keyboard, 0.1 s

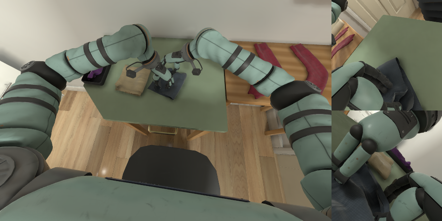R -2 423 347, -18 98 6, -94 -19 27, 27, tips 12 20 104, 17 59 105, 4 60 106. L -32 418 266, -16 99 3, -97 -16 20, 28, tips 13 -19 104, 17 -60 105, 3 -60 105. Base. Camera 1202, -4 94 33, 100 4 0

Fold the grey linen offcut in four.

L> a6 f1 w2 j2
